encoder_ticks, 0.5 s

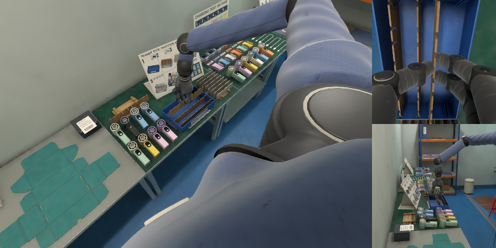R joints 81 65 -108 103 -62 -11 121, 656 -492 922, 4 2 -100, 100 9 5, 0, tips 0 -10 175, 15 10 177, -15 10 177. Torso joints 919. Base. Camera 111 -55 1722, 42 -35 -83, -64 -77 0
2967,2788,814,3221,1343,1925,3425,0,0,-10,175,15,10,177,-15,10,177,919,0,0,2048

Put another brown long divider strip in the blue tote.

2970,2776,793,3221,1353,1903,3436,0,0,9,165,15,-7,170,-15,-6,170,918,0,0,2048
